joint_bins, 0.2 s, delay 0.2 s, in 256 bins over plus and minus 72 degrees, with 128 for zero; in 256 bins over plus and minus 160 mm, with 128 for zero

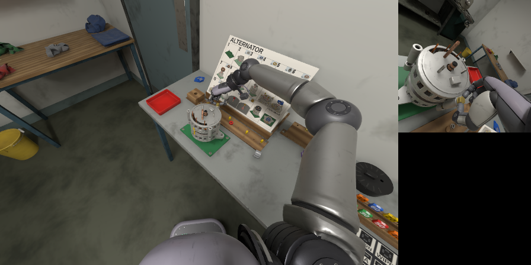R joints 105 39 64 65 -41 -59 -61, 597 -138 153, 0 -1 -100, 32 95 -1, 6, tips 14 24 90, 15 49 92, 5 36 61, -8 34 55. Torso joints 809. Base. Head -6 54. Camera 124 -9 611, 58 -6 -81, -10 -100 0

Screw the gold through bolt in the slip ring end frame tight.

128 128 128 128 128 128 128 0 129 132 126 129 124 125 128 128 126 128 128 126 128 128 128 128 128 128
